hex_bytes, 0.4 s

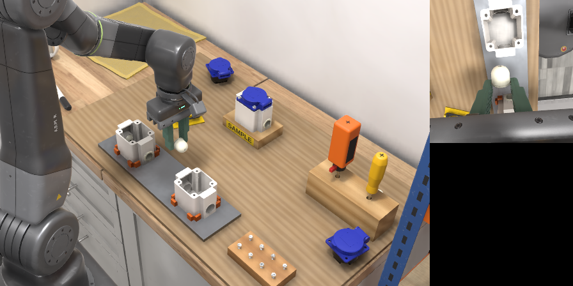R -75 838 940, 0 100 1, -76 1 -65, 27. Base. Camera 991, 1 67 74, 100 -1 0

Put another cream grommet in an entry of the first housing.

78387DBD77FF82B7BEFFF800800800
